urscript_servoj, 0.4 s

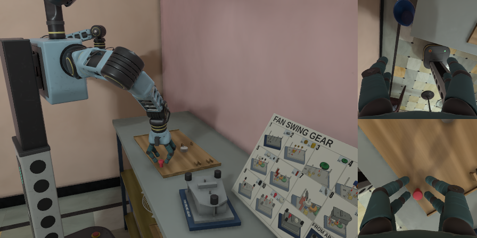R joints 8 96 -49 130 65 -43 91, 313 -326 41, 15 15 -98, 69 -72 0, 30, tips 18 -23 131, 19 23 131, -19 22 131, -19 -23 131. L joints 114 89 -95 129 -78 104 -48, 342 334 297, 0 0 -100, 0 -100 0, 112, tips 19 66 131, 19 -66 131, -19 -66 131, -19 66 131. Torso joints 742. Base. Camera -240 -1246 555, 54 78 -31, 82 -57 -1
servoj([0.1434, 1.6762, -0.8623, 2.2698, 1.1428, -0.7551, 1.5833]) # right
rq_move(187) # right
set_thumb([0.018, -0.023, 0.131]) # right
set_index([0.019, 0.023, 0.131]) # right
set_middle([-0.019, 0.022, 0.131]) # right
set_ring([-0.019, -0.023, 0.131]) # right
servoj([1.9814, 1.5496, -1.6663, 2.2526, -1.3604, 1.8081, -0.8429]) # left
rq_move(0) # left
set_thumb([0.019, 0.066, 0.131]) # left
set_index([0.019, -0.066, 0.131]) # left
set_middle([-0.019, -0.066, 0.131]) # left
set_ring([-0.019, 0.066, 0.131]) # left
set_torso([0.742])
set_base([0.000, 0.000, 0.0000])

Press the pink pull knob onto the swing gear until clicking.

rq_move(216) # right
set_thumb([0.019, -0.016, 0.131]) # right
set_index([0.019, 0.017, 0.131]) # right
set_middle([-0.019, 0.014, 0.131]) # right
set_ring([-0.019, -0.016, 0.131]) # right
set_base([0.000, 0.000, -0.0004])
